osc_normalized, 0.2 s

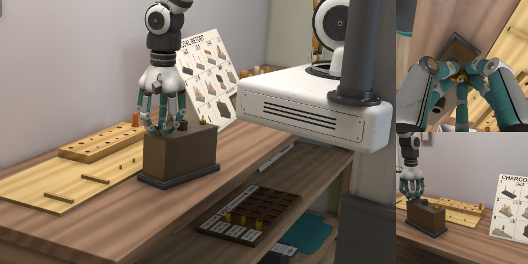R 456 96 140, 0 0 -100, 95 -31 0, 24, tips 0 -20 146, 20 -6 147, 12 17 146, -12 16 147, -19 -6 147. Base. Camera -531 1188 580, 60 -75 -29, -77 -64 6

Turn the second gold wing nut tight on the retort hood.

[0.017, 0.001, 0.000, -0.008, 0.000, -0.634, 0.69, 0.000, 0.000, 0.000, 0.000, 0.000, 0.000, 0.000, 0.000, 0.000, 0.000, 0.000, 0.000, 0.000, 0.000, 0.000, 0.000, 0.000, 0.000]
